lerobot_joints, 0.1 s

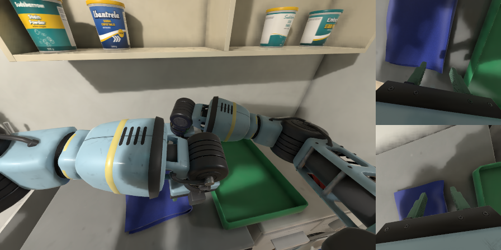R joints 111 28 -80 89 63 -80 68, 644 -114 924, 44 7 -90, -9 -99 -12, 58. L joints 129 -5 -97 98 -95 90 -82, 412 -92 923, 26 9 -96, -8 -99 -11, 58. Torso joints 382. Base. Head -18 33. Camera 208 -28 1304, 79 -26 -55, -32 -95 0
{"right_j1.pos": 111.5, "right_j2.pos": 27.5, "right_j3.pos": -79.8, "right_j4.pos": 88.7, "right_j5.pos": 62.9, "right_j6.pos": -79.9, "right_j7.pos": 67.6, "right_grip.pos": 53, "left_j1.pos": 128.6, "left_j2.pos": -5.1, "left_j3.pos": -96.7, "left_j4.pos": 98.4, "left_j5.pos": -95.1, "left_j6.pos": 89.7, "left_j7.pos": -81.8, "left_grip.pos": 53, "t1.pos": 382.2, "forward.pos": 0.0, "left.pos": 0.0, "turn_left.pos": 0.0, "pan.pos": -18.4, "tilt.pos": 33.3}

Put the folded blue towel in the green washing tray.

{"right_j1.pos": 111.1, "right_j2.pos": 27.3, "right_j3.pos": -80.0, "right_j4.pos": 88.5, "right_j5.pos": 62.5, "right_j6.pos": -79.6, "right_j7.pos": 67.7, "right_grip.pos": 53, "left_j1.pos": 128.2, "left_j2.pos": -5.1, "left_j3.pos": -97.1, "left_j4.pos": 98.3, "left_j5.pos": -95.5, "left_j6.pos": 89.4, "left_j7.pos": -81.8, "left_grip.pos": 53, "t1.pos": 382.2, "forward.pos": 0.0, "left.pos": -0.2, "turn_left.pos": 0.0, "pan.pos": -18.4, "tilt.pos": 33.3}
